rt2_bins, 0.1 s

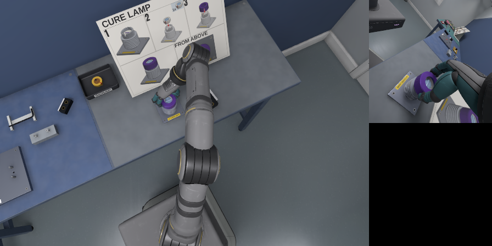R 459 -158 82, 0 0 -100, 5 100 0, 46, tips 12 9 105, 18 68 106, 4 68 106. Base. Camera 136 -56 904, 26 -13 -96, -47 -89 0

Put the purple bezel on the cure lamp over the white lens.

0 128 128 128 128 128 87 158 128 128 128 128 128 128 128 128 128 128 128 128
